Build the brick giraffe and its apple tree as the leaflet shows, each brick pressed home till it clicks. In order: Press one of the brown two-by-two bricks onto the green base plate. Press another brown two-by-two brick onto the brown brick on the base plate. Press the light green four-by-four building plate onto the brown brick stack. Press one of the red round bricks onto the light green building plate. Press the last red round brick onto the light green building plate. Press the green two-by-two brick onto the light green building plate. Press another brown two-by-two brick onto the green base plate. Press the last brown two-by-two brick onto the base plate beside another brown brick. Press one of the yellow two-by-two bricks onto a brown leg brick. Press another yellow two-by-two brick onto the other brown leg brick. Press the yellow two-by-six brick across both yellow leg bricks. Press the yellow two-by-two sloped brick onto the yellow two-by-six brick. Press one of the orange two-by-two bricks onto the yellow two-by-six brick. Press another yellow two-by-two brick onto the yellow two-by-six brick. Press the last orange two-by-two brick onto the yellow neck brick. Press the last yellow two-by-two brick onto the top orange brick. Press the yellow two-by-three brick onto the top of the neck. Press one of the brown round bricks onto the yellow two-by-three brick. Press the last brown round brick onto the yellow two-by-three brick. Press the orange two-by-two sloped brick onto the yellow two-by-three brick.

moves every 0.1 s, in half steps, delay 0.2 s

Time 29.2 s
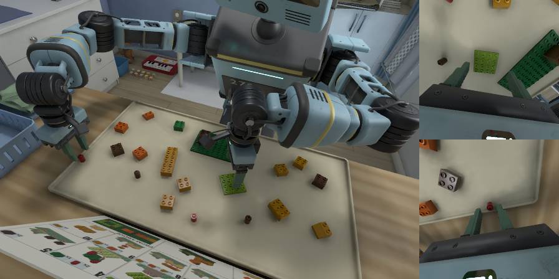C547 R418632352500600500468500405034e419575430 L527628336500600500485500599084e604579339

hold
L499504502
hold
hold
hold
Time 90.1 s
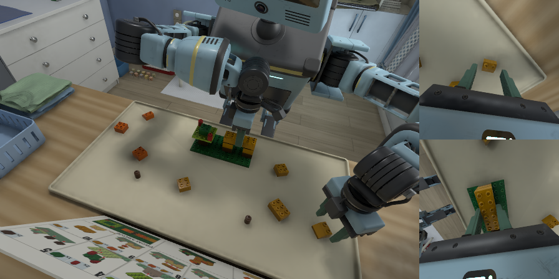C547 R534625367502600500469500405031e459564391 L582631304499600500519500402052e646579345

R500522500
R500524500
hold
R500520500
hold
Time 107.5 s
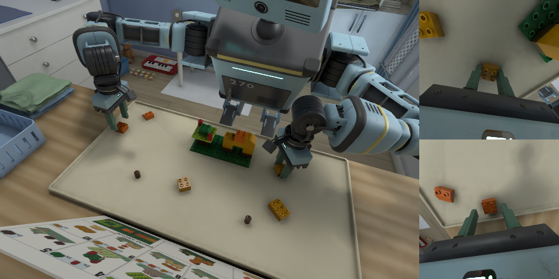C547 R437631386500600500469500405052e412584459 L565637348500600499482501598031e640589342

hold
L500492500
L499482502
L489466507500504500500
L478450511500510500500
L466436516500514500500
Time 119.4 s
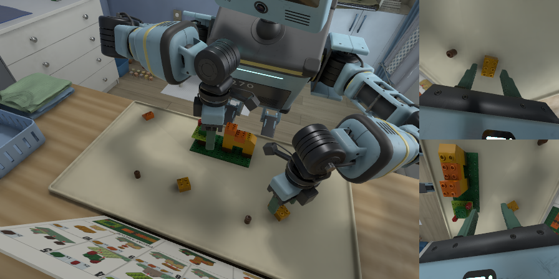C547 R507613348501600500501500400052e447567397 L557631316500600500588500547052e629586339

R449562442499472502500
R457558452500472500500 L500502500
R471544466500472500500
R484530482499480502500
R495516493499488502500
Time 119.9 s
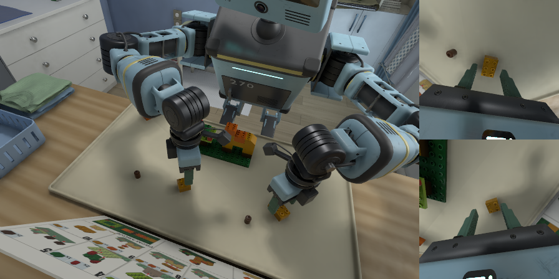C547 R495629334501600501527500404052e447577395 L557631316500600500588500547052e629586339

R500506500
hold
R500500500
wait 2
R500514500498500499494
R498526499
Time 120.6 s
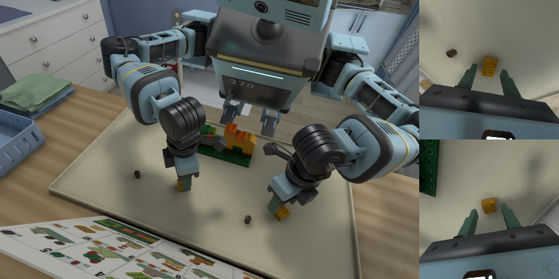C547 R494631333500600500532500405052e447578394 L557631316500600500588500547052e629586339

R498528499
R501524498500500500494
R500516500
R500508500
hold
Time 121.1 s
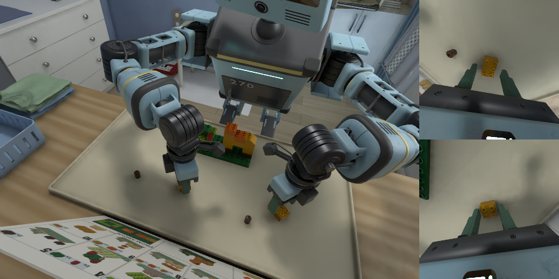C547 R494637333500600499532499405040e446581394 L557631316500600500588500547052e629586339

hold
R500500500501500498460
hold
hold
hold
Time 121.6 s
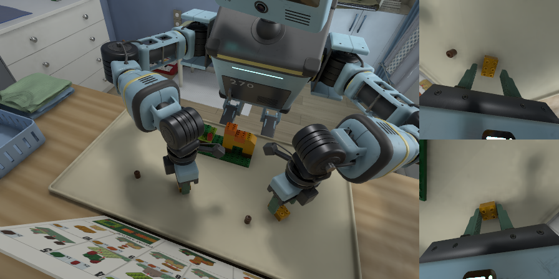C547 R494637333501600500532499405031e446581394 L557631316500600500588500547052e629586339

hold
R500492500
R500482503
R510466510499506502500
R519450521499514502500
R533438535500522500500
R544434550500526500500e501456508 Le500498500
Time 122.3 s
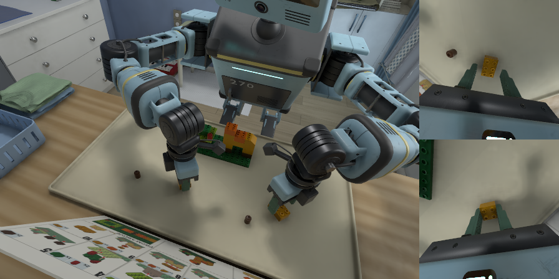C547 R495632334500600499529499404031e446578395 L557631316500600500588500547052e629586339

R552436559500528500500e505450509
R556440564501528498500
R559444567501528498500
R560448568500528500500
R564454571500528500500
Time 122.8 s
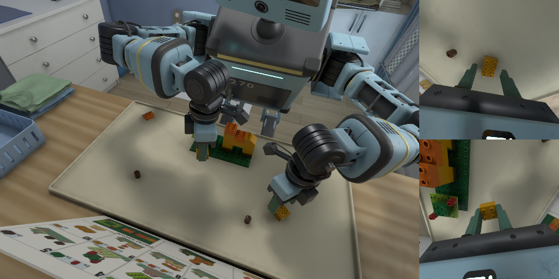C547 R508615350501600499504499400031e447566397 L557631317500600500588500547052e629586339

R564464571502528501500
R552484559502528501500e524468499
R538504542500526500500e517476501
R521514522501520498500e508492499
R506516508501514498500
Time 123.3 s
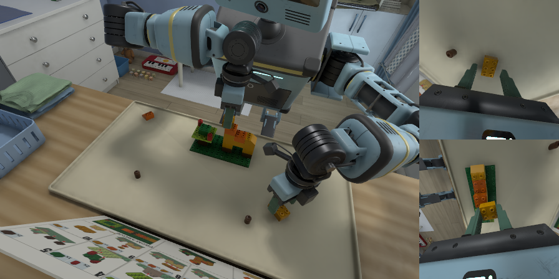C547 R524606367499600499478499403031e454556397 L557631317500600500588500547052e629586339

R502512501
R500506497
hold
R500500500
hold
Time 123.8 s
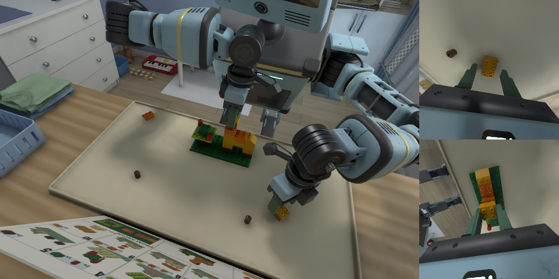C547 R526609369500600500469500405031e454557397 L557631316500600500588500547052e629586339

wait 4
R500504497
R500508497500500497500
R500510500
R499508502
R499506502
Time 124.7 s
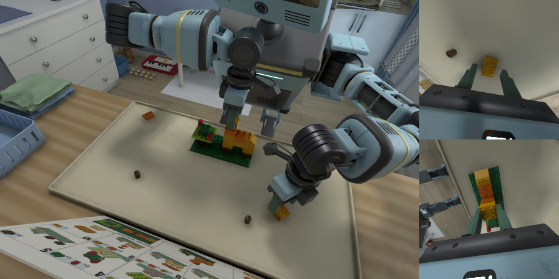C547 R526610369501600500470500405031e453558397 L557631316500600500588500547052e629586339

R497506500
R497508500
R500512500
R500514500
R500518500
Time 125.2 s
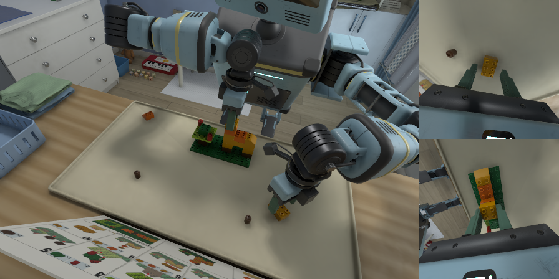C547 R526611369502600500469500405031e453559397 L557631317500600500588500547052e629586339

hold
R500514500
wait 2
R500508500 L500514500500500500494
R500502500500500500512 L500528500
R500500500 L501530498
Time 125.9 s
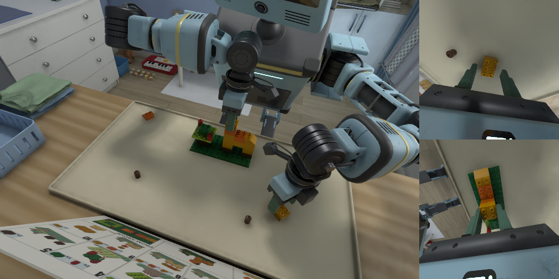C547 R526612369501600500469500405031e453559397 L557632317500600500588500547047e629587339

L500522500498500499494
L499514502
L499506502500500500500
L500502500
L501502498500500500460
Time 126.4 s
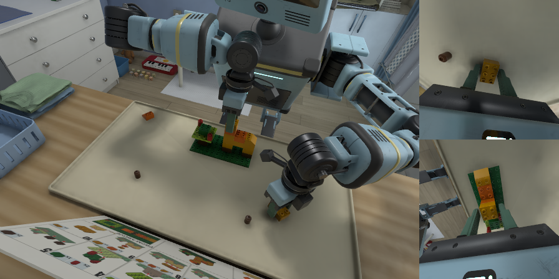C547 R526612369501600500469500405043e453559397 L557637317501600500588500547040e629589339

hold
L500500500
hold
R500496500
R500480500 L500492500
R497464497 L499482502500498500500
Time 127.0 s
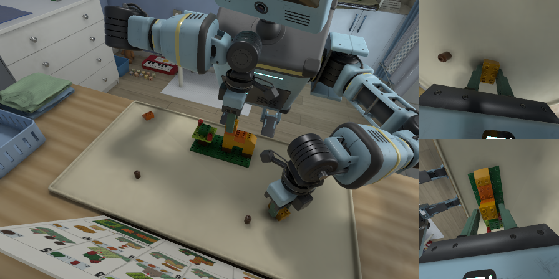C547 R526611369501600500469500405043e453559397 L557637317501600500588500547031e629589339

R475462490 L495464509500494500500
R448468478500500500493 L488448518500488500500
R427484469 L476440535500482500500e483468499
R415500461 L469436550501476498500e474458500
R411512460502502501500 L463438558501476498500
